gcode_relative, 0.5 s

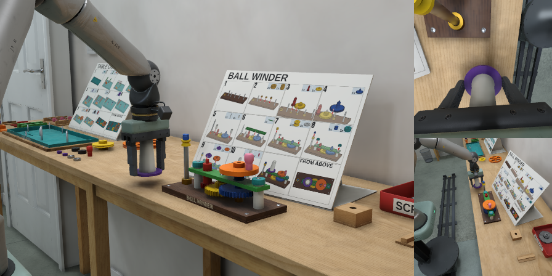R 515 231 39, 1 0 -100, -99 -11 -1, 70. Base. Camera -97 -842 328, 59 79 -17, 80 -60 -1

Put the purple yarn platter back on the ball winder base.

G91 G1 X-30.6 Y-70.4 Z65.4 A0.0 B0.0 C0.0 S60.4
